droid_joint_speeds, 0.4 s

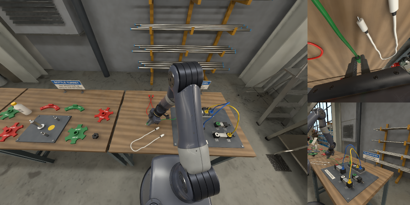R joints -17 50 101 50 42 -132, 403 224 57, -17 49 -85, -96 -28 3, 13. Torso joints 546. Base. Head 4 50. Camera 18 160 767, 64 4 -77, 7 -100 0

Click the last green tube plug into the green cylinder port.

[0.37, -0.48, 0.27, 0.07, 0.16, 0.95, 1.00, 0.000, 0.000, 0.000, 0.000, 0.00, 0.00]
